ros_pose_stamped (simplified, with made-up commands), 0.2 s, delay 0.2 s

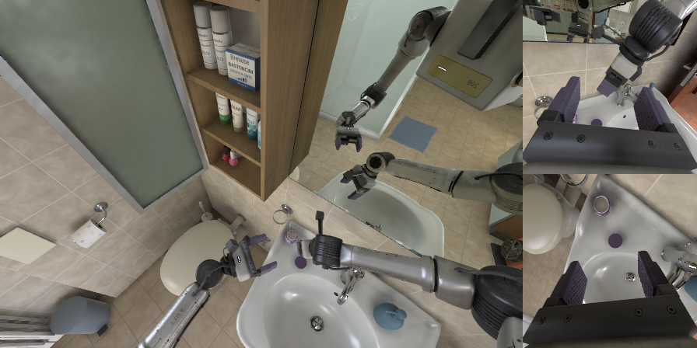R 506 -115 263, 36 9 -93, 25 -97 0, 72. L 435 31 353, 51 -86 0, -86 -51 0, 76. Base. Head 10 52. Camera 234 13 989, 61 11 -79, 17 -98 0
right_pose: {position: {x: 0.5060, y: -0.1148, z: 0.2633}, orientation: {x: -0.974, y: -0.126, z: -0.188, w: 0.023}}
right_gripper: {position: 0.0720}
left_pose: {position: {x: 0.4348, y: 0.0307, z: 0.3528}, orientation: {x: 0.615, y: -0.350, z: 0.614, w: 0.349}}
left_gripper: {position: 0.0760}
base: {forward: 0.0000, left: 0.0000, turn_left: 0.000}
head: {pan: 0.175, tilt: 0.907}

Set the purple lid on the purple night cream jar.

right_pose: {position: {x: 0.5058, y: -0.1149, z: 0.2234}, orientation: {x: -0.974, y: -0.126, z: -0.188, w: 0.023}}
left_pose: {position: {x: 0.4347, y: 0.0307, z: 0.3123}, orientation: {x: 0.615, y: -0.351, z: 0.614, w: 0.349}}
base: {forward: -0.0001, left: 0.0001, turn_left: 0.000}
